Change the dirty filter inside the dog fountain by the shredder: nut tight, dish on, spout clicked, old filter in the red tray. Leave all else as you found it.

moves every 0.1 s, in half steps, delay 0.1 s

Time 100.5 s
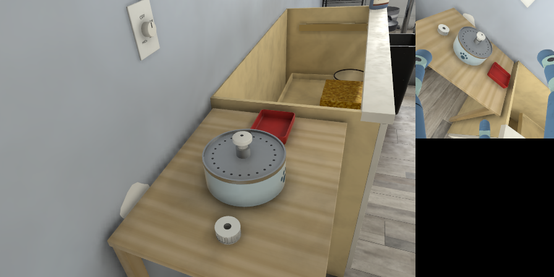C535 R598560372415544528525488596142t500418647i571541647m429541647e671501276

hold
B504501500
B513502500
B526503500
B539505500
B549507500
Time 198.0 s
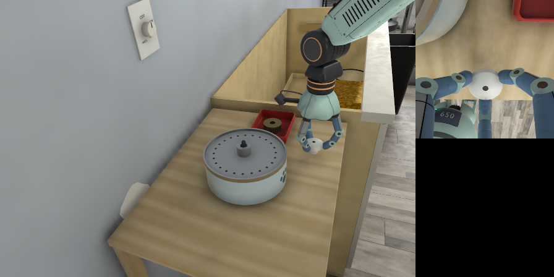C535 R556619406498600501580501560038t500474646i524514646m477513646e595504348

R446422488499488498500
R438424486500486500500
R434426483500484500500
R429436482500484500500
R423444483500484500500
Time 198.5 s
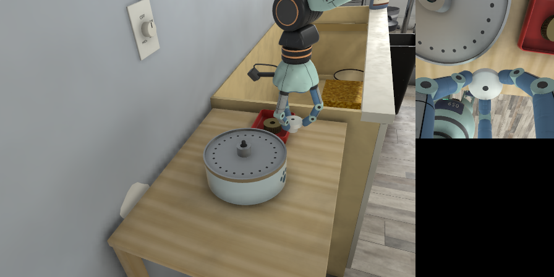C535 R540597402499600501572500570038t500474646i524514646m477513646e597502343

R417456482498484501500
R413470480498484501500
R412496478500484500500
R420520480500486500500
R445534486499488503500
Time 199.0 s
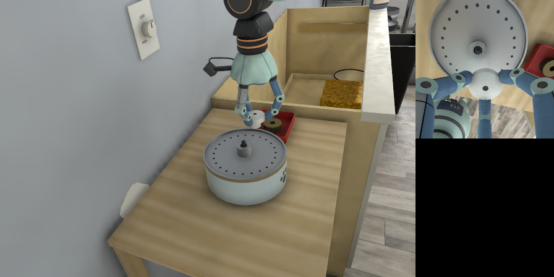C535 R517590396499600501561500580038t500474646i524514646m477513646e588506347

R471536494499490503500
R492522498
hold
hold
hold
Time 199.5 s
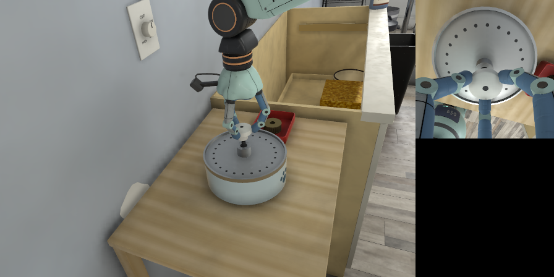C535 R511596395498600500556501583038t500474646i524514646m477513646e582509349

R500500500
hold
R502502499
R503506498
R502514499
R500518500
R500512500
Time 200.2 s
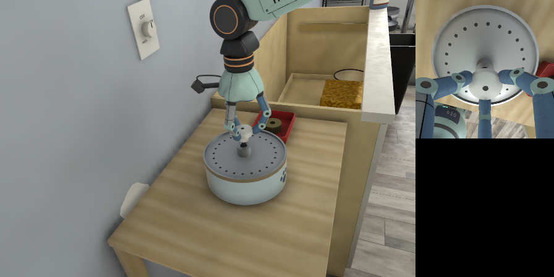C535 R512598394498600501556501583038t500474646i524514646m477513646e583509349

hold
hold
R500508500t500524488i469483481m530481481
R500514500t500537476i456475462m543474462
R500516500t500542469i452472452m547472452
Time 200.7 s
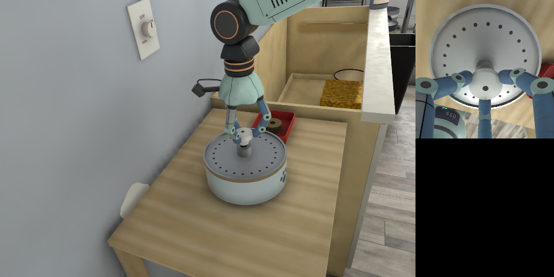C535 R512600394498600501556501583038t500474646i524514646m477513646e582509349

R500516500t500542469m548472451
R500520500t500541470
R500524500500500500500t500541471
R501526502i453471454
hold
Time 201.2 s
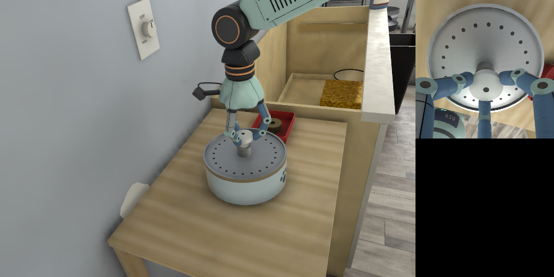C535 R512601394497600501556501583036t500475644i523515645m477513645e582509349

R500518500
R501508502
R501500502
R501496502
R500496500
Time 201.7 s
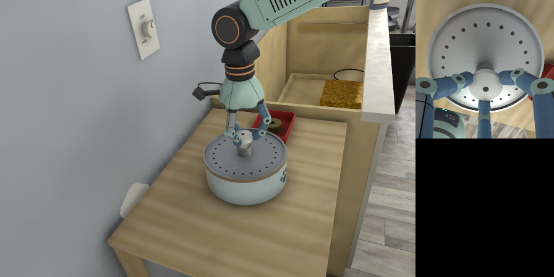C535 R512601394498600501556501583036t500475644i524514645m477512645e582509349

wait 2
Rt500524488i470482482m530483481
R501496502t500501500i499500500m501500500
Rt500498500i501501500m499501500
Rt500497500i503502500m497502500
R500498500t500490500i508505500m490506500
Rt500483500i514508500m485509500
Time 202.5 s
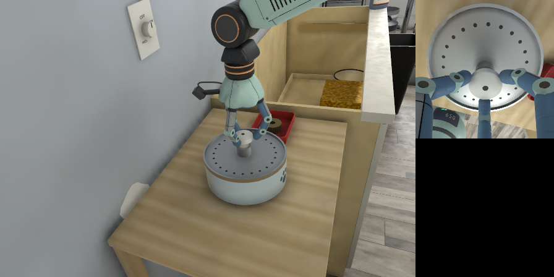C535 R512601394498600501556501583042t500471645i526516646m475514646e582509349

Rt500486501i511505501m488507501
Rt500493501i506503501m494504501
hold
hold
R500492500
R500474500
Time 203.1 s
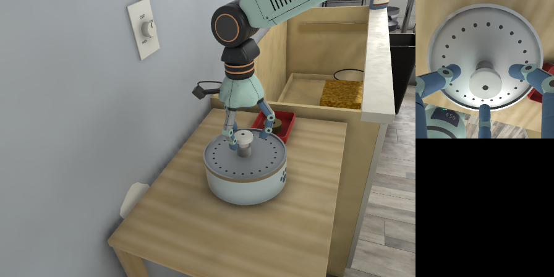C535 R512601394498600501556501583072t500456646i538522647m462522647e582509349

R503454498502500503500
R509440495506500510500
R519430489511500519500
R530428480518500526500
R540434474520500530500
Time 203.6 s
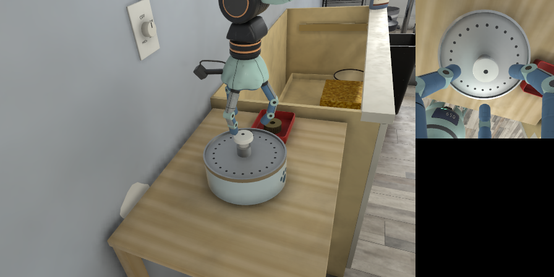C535 R513588393490599505556501583072t500456646i538522647m462522647e591504344

R545444471520500530500
R544458472519500528500
R538472475516500527500
R530482480513500522500
R521488488511500514500
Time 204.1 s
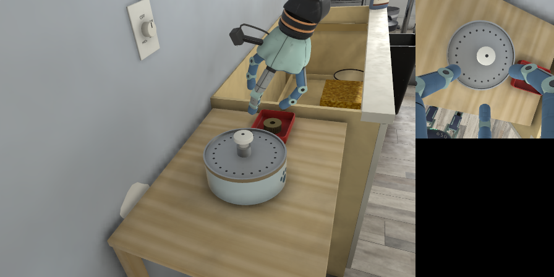C535 R524573387463590523556502583072t500456646i538522647m462522647e618498326

R509494495507500508500
hold
hold
hold
hold
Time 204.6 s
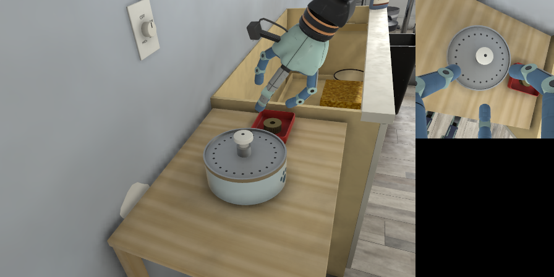C535 R526572385457586528556501583072t500456646i538522647m462522647e625498322

hold
hold
hold
hold
hold
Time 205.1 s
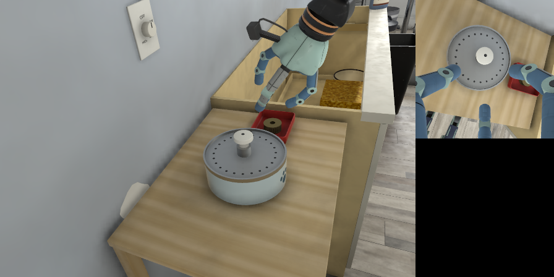C535 R526572385457586528556501583072t500456646i538522647m462522647e625498322

hold
hold
hold
hold
hold
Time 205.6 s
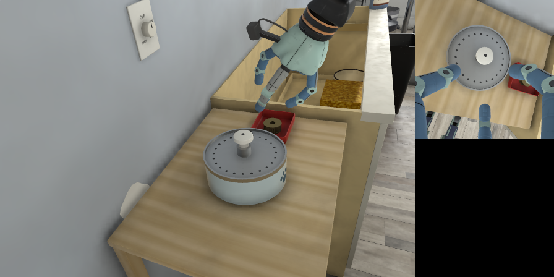C535 R526572385457586528556501583072t500456646i538522647m462522647e625498322

done
